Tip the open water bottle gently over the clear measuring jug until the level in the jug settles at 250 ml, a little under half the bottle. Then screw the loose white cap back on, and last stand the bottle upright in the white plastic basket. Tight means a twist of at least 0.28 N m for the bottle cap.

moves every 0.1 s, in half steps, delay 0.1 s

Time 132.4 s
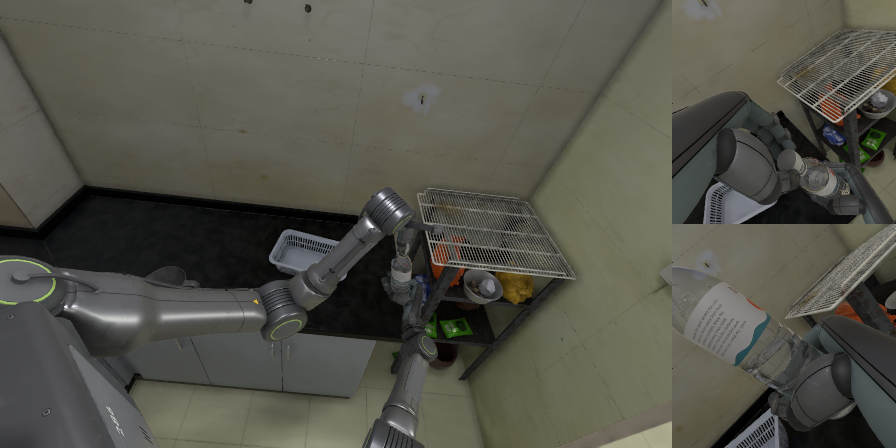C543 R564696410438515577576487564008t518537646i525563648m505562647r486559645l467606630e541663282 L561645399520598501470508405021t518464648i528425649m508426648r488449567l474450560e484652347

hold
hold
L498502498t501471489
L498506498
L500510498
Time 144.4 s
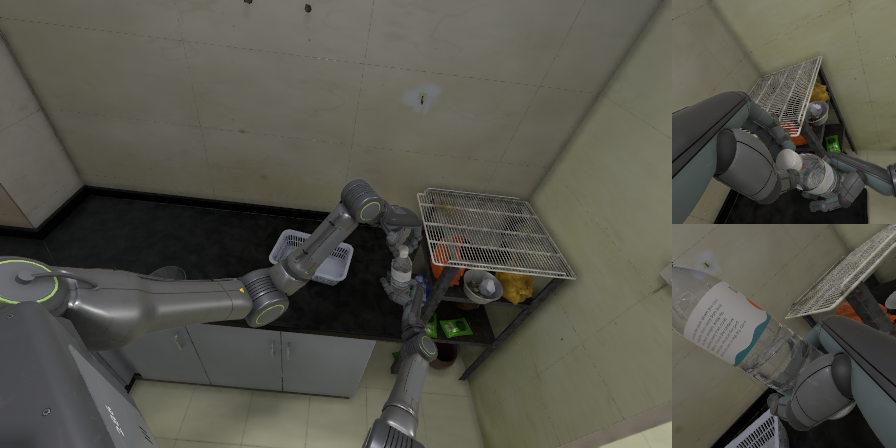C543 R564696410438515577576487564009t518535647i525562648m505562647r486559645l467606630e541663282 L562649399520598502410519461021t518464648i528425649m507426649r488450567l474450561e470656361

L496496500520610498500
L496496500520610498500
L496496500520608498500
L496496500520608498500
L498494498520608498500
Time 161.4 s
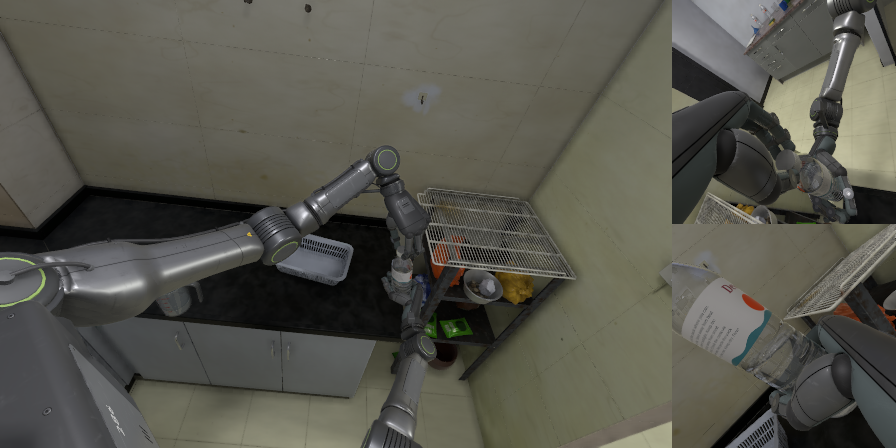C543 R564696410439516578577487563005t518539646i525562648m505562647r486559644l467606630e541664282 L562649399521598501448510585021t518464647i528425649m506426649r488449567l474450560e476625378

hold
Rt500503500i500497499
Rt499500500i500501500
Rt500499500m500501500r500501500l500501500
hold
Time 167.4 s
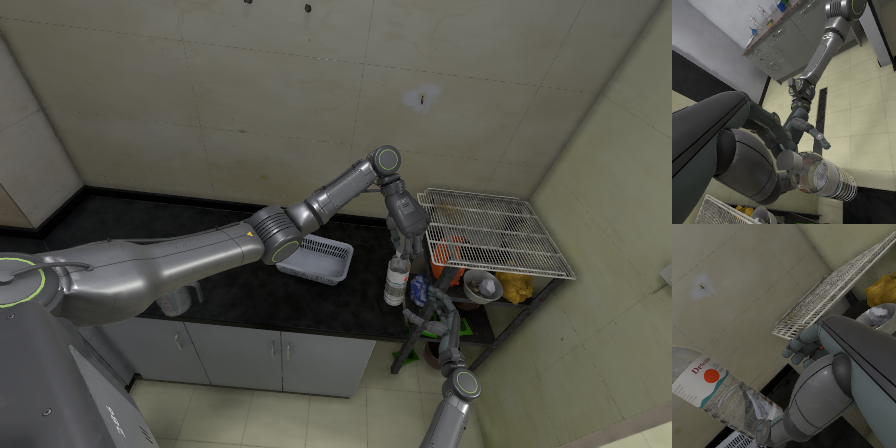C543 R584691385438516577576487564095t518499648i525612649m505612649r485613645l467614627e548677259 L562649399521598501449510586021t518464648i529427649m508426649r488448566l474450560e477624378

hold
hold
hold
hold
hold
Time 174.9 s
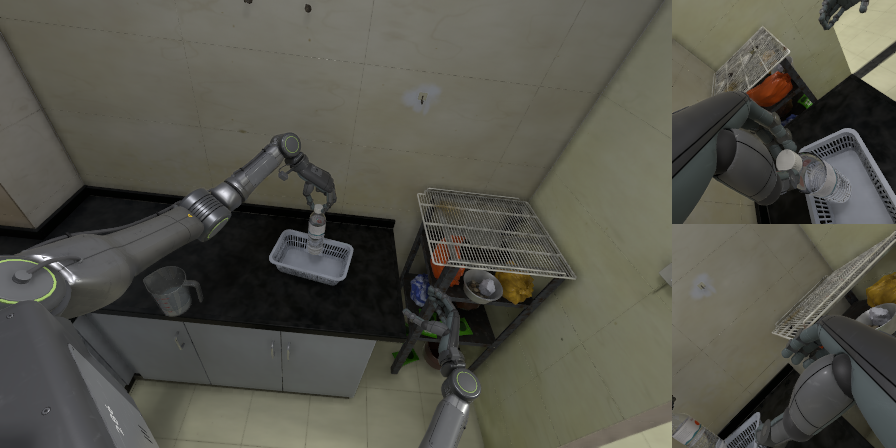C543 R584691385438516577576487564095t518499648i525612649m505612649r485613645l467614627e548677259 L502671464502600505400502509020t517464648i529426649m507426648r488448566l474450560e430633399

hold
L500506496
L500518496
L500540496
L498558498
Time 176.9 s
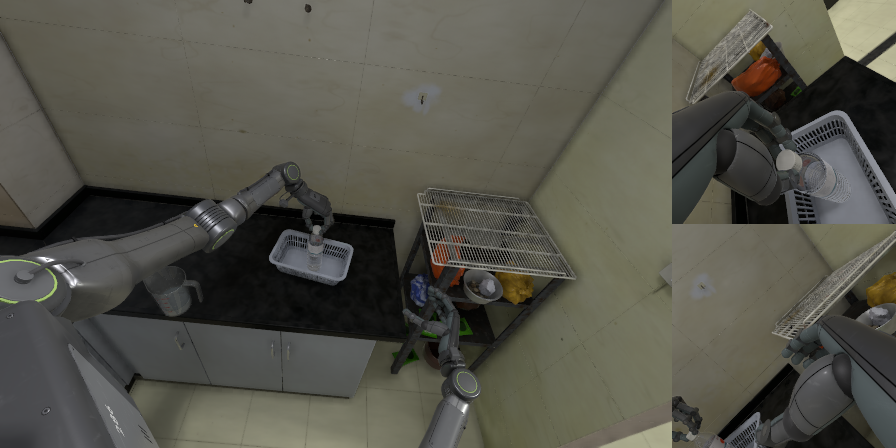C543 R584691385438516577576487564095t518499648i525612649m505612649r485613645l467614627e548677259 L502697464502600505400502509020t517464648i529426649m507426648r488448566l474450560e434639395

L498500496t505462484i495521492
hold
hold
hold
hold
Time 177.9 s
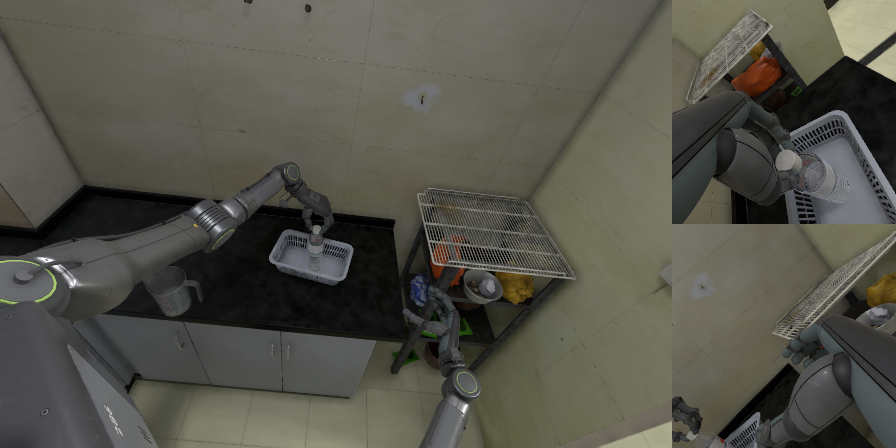C543 R584691385438516577576487564095t518499648i525612649m505612649r485613645l467614627e548677259 L502698464502600505400502509021t518464648i527426649m507426648r488448566l474450560e434638395

Lt503478493i498512496m500510495
Lt500498500i500501500m500501500
Lt500501500i500499500m500499500
hold
Lt500500499i500499500m500499500
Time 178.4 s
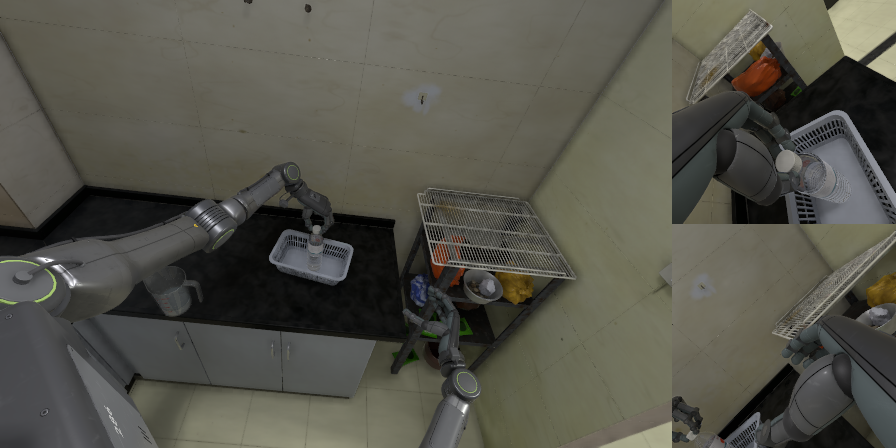C543 R584691385438516577576487564095t518499648i525612649m505612649r485613645l467614627e548677259 L502698464502600505400502509025t517467648i528424649m507424649r488448566l474450560e434638395

Li500499500m500499500
Lt500503500i500496500m500496500
Lt501508500i500491500m500491500r500502505l500502504
L498498496t501511500i500489500m500487500r500502504
Lt501511500i500488500m500488500r500503508l501502507
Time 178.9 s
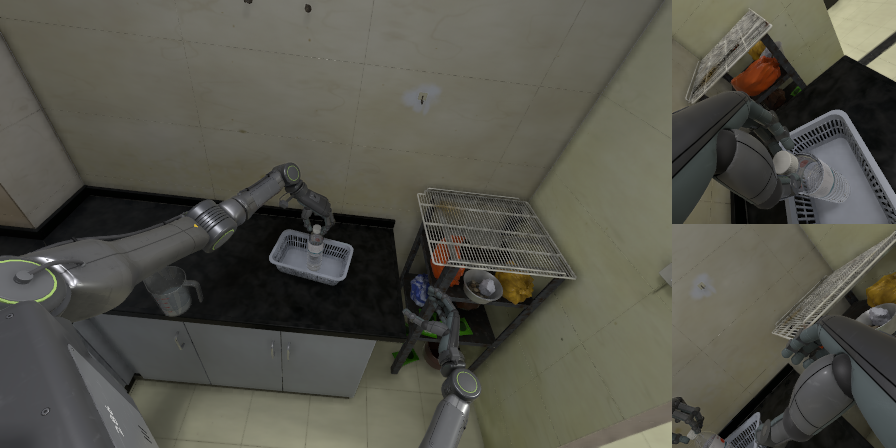C543 R584691385438516577576487564095t518499648i525612649m505612649r485613645l467614627e548677259 L502698464502600505400502509040t518474648i528416649m507416649r488450570l474452563e434639395

Lr500501505l501501505
Lr500500505
Lr500500502l500500502
Lr500500502l500500502
L498492496r500500502l500500502
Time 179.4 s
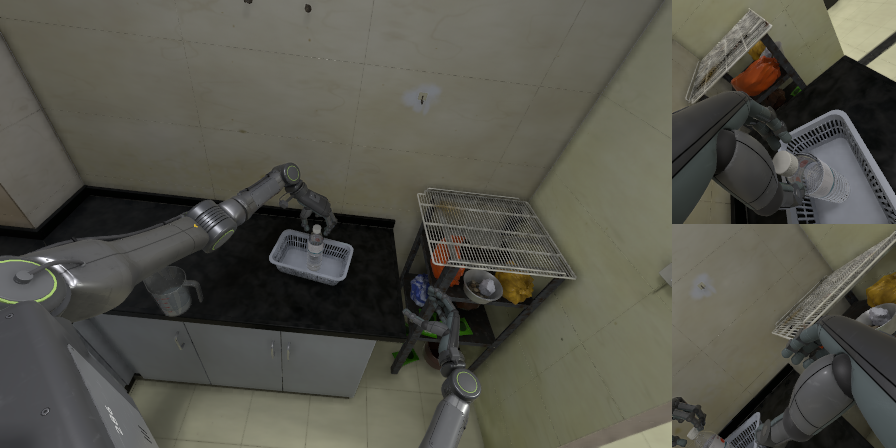C543 R584691385438516577576487564095t518499648i525612649m505612649r485613645l467614627e548677259 L502698464502600505400502509055t518480648i528408649m507408649r488451576l474453569e434639395

L498482496r500500502
L498462496l501500501
L497438494r500501501
L492420483r500501501
L482412466
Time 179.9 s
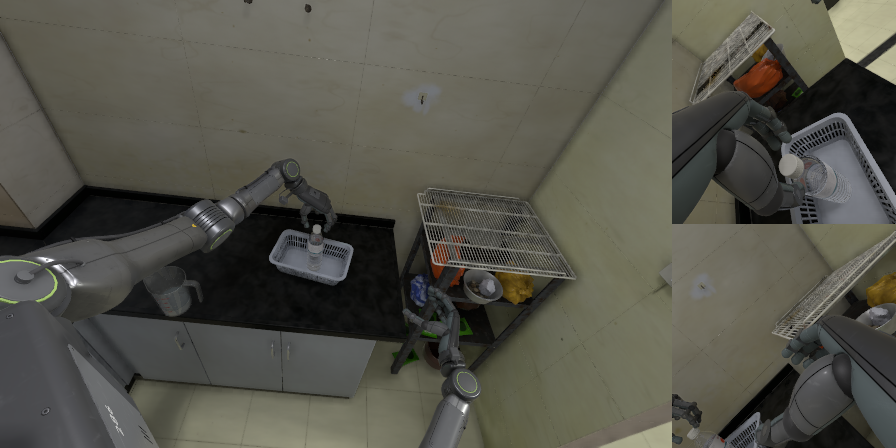C543 R584691385438516577576487564095t518499648i525612649m505612649r485613645l467614627e548677259 L502691464502600506400502509055t518481648i528408649m507408649r488452578l475453571e431639396

L472412450
L463418439
L463426437
L468442446
L477458459
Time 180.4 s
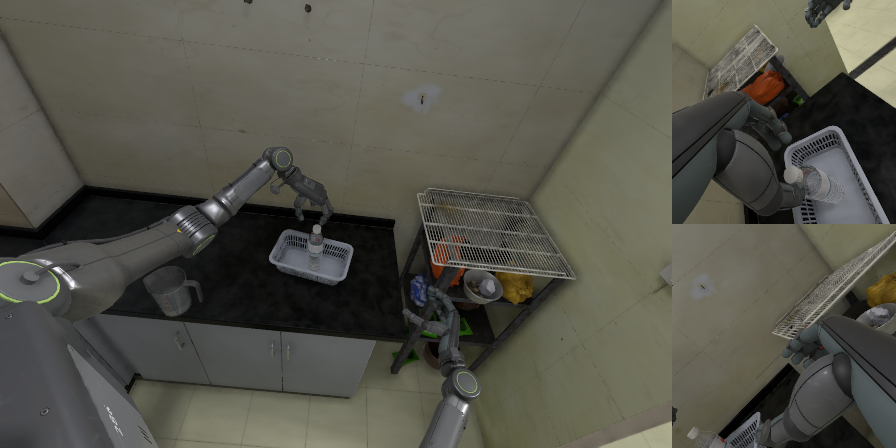C543 R584691385438516577576487564095t518499648i525612649m505612649r485613645l467614627e548677259 L496676454502600506400502509055t518481648i528408649m507408649r488452579l475453571e418645395

L487476472
L494486485
hold
hold
hold
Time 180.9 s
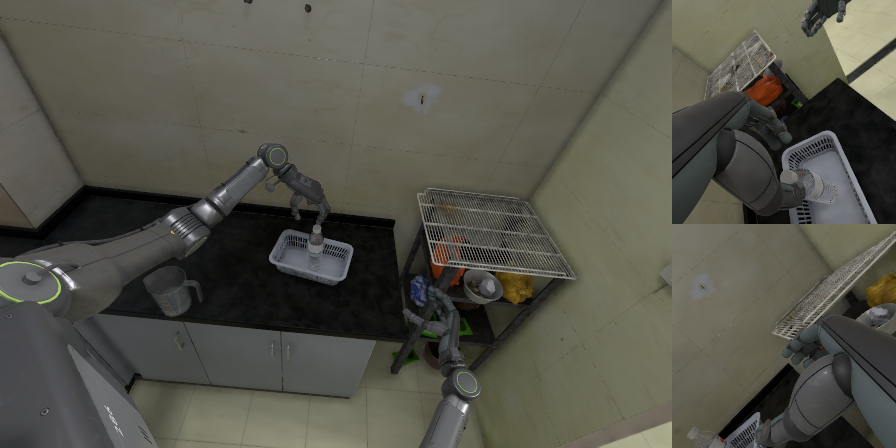C543 R584691385438516577576487564095t518499648i525612649m505612649r485613645l467614627e548677259 L494673451502600505400502509055t518481648i528408649m507408649r488452579l475453571e416646395

hold
hold
L500496498
hold
hold
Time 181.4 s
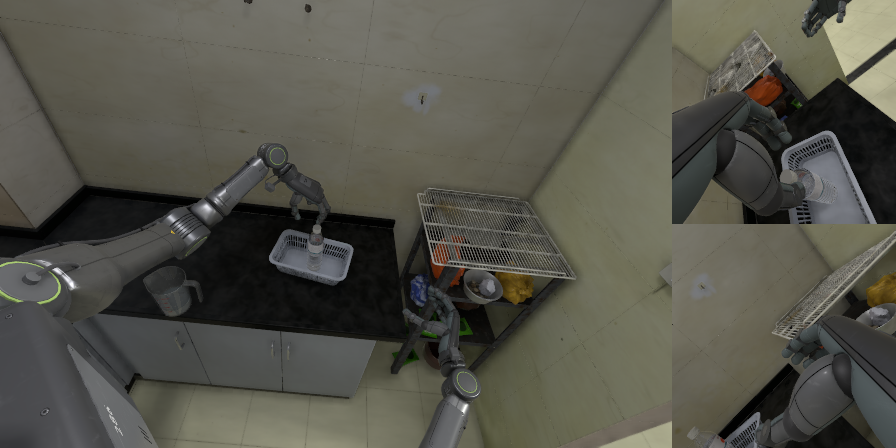C543 R584691385438516577576487564095t518499648i525612649m505612649r485613645l467614627e548677259 L494673451502600505400502509055t518481648i528408649m507408649r488452579l475453571e416646395

L500496498
hold
hold
hold
hold
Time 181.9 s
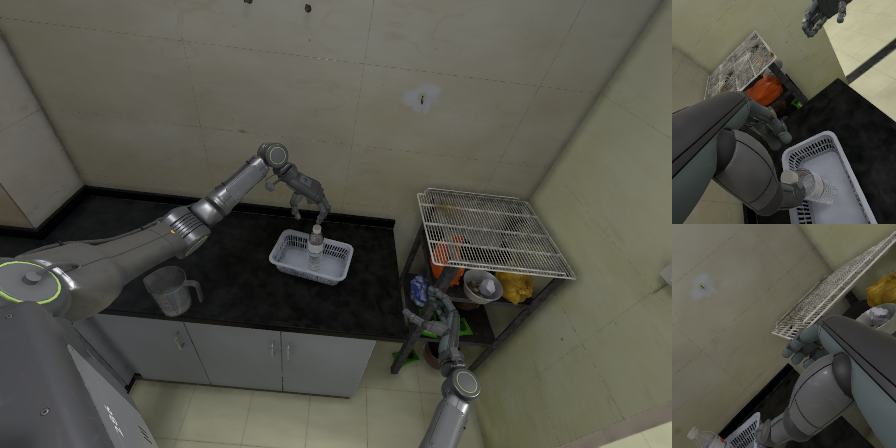C543 R584691385438516577576487564095t518499648i525612649m505612649r485613645l467614627e548677259 L494673451502600505400502509055t518481648i528408649m507408649r488452579l475453571e416646395

hold
hold
hold
hold
hold
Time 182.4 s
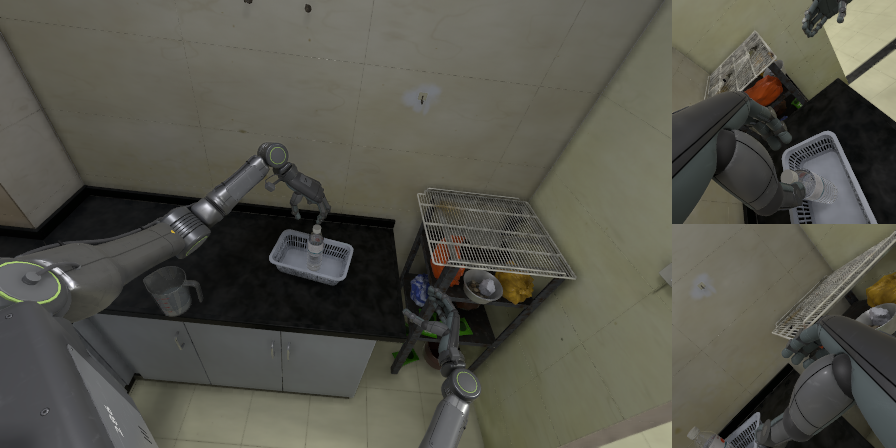C543 R584691385438516577576487564095t518499648i525612649m505612649r485613645l467614627e548677259 L495673451502600505400502509055t518481648i528408649m507408649r488452579l475453571e416646395

hold
hold
hold
hold
hold
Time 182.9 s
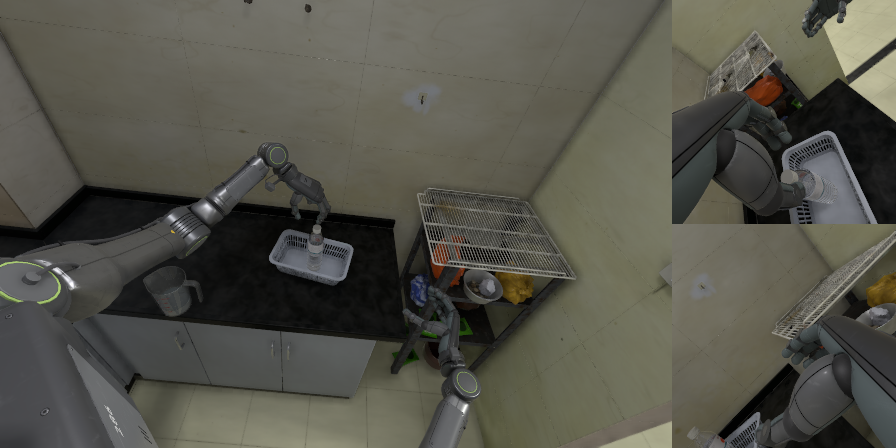C543 R584691385438516577576487564095t518499648i525612649m505612649r485613645l467614627e548677259 L495673451502600505400502509055t518481648i528408649m507408649r488452579l475453571e416646395

hold
hold
hold
hold
hold
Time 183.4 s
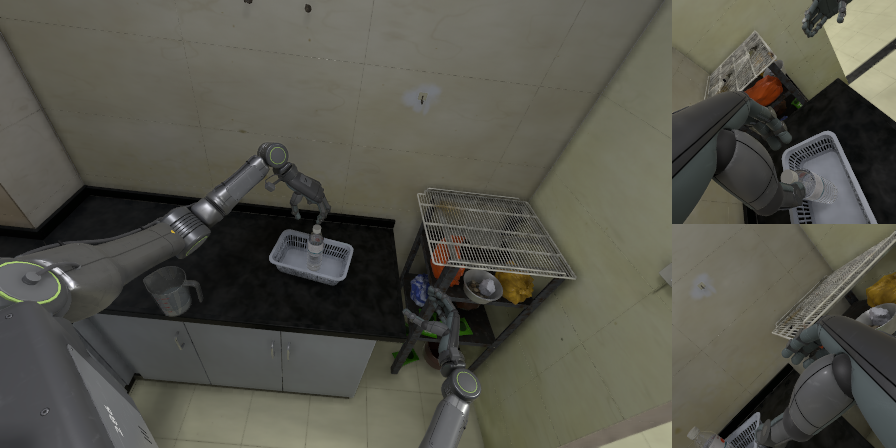C543 R584691385438516577576487564095t518499648i525612649m505612649r485613645l467614627e548677259 L495673451502600505400502509055t518481648i528408649m507408649r488452579l475453571e416646395

done
